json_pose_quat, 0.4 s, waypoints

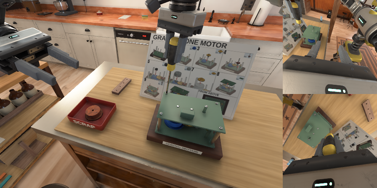R 507 54 286, -2 2 -100, 54 84 0, 29. L 302 266 314, -1 -94 -35, -100 1 0, 59. Base. Head 18 41. Camera 119 26 461, 72 24 -66, 31 -95 0
{"right": {"position": [0.507, 0.054, 0.286], "rotation": [0.015, -0.281, -0.960, -0.007], "gripper": 0.029}, "left": {"position": [0.302, 0.266, 0.314], "rotation": [0.403, 0.580, -0.584, 0.401], "gripper": 0.059}, "base": [0.000, 0.000, 0.000], "head": [0.317, 0.715]}

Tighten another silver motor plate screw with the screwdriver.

{"right": {"position": [0.508, 0.054, 0.282], "rotation": [0.013, -0.699, -0.715, -0.010], "gripper": 0.019}, "left": {"position": [0.303, 0.266, 0.314]}}
